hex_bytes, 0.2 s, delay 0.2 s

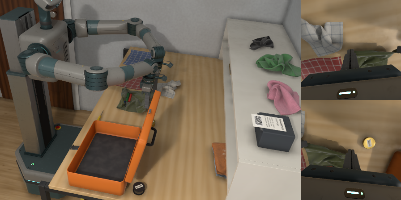R 44 1002 1377, 0 100 1, -21 1 -98, 1. L 91 1009 1564, 0 100 -1, -18 -1 -98, 2. Base. Camera 1068, 4 57 82, 100 -6 0

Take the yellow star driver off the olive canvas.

85D7F7874800800800FFF83C7F1868800800800FCD800800800
